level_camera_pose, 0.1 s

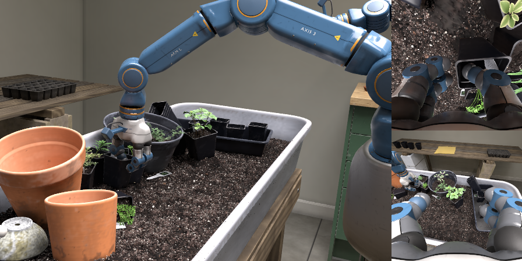R 288 49 1337, -93 31 21, 23 4 97, 78, tips 0 -51 116, 15 49 117, -15 49 117. L -143 363 1089, -4 99 10, -83 -9 55, 14, tips 0 20 115, 15 -17 117, -15 -17 117. Camera 455, 1 25 97, 100 -6 0
R572512584407531521523504597078t500500500i500500500m500500500 L464591522496599510417491555014t500500500i500500500m500500500

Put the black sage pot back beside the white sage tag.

Ri500501500 L464591522496599510417491555009t500496500i500505500m500504500
